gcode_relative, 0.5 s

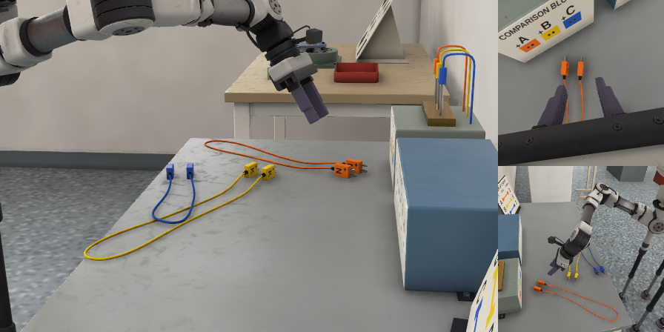R 848 154 124, 50 -14 -85, -27 -96 0, 44. Camera 974 -1332 452, -17 95 -28, 99 17 -2

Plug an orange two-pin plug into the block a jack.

G91 G1 X53.9 Y16.9 Z-35.7 A-0.7 B-2.5 C-12.8 S43.5
